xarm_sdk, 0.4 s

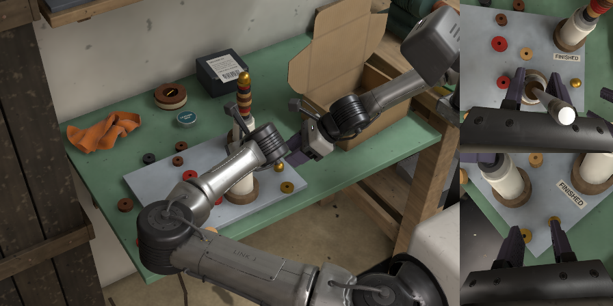R 573 6 902, 39 59 -71, 83 -56 0, 40. L 605 135 943, 69 -5 -72, -8 -100 -1, 33. Base. Camera -318 708 1989, 62 -37 -69, -52 -85 -1
right.set_servo_cartesian([572.5, 5.6, 902.0, -179.9, -44.7, 56.2])
right.set_gripper_position(361)
left.set_servo_cartesian([605.5, 135.4, 943.4, -179.5, -43.6, -5.2])
left.set_gripper_position(299)
base.move(0.0, 0.0, 0.0)

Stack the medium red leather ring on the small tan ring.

left.set_servo_cartesian([601.5, 136.4, 946.3, -179.4, -44.1, -6.8])
left.set_gripper_position(536)
base.move(0.0, -0.1, 0.0)
